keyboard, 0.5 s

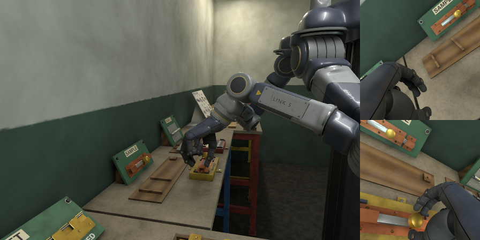R 103 302 951, 0 100 0, -82 0 58, 32, tips 14 22 125, 24 69 126, 6 69 125, -10 42 57, -22 41 53. L 53 232 651, 0 100 1, 97 0 -26, 25, tips 15 -26 125, 24 -67 125, 7 -66 125, -10 -41 66, -21 -39 60. Base. Camera 1192, 0 17 99, 100 1 0

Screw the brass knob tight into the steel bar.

R> a2 f1 s1 q22 x1 thumb 0 1 0 ring 0 -2 4 little 0 -1 5 L> x1
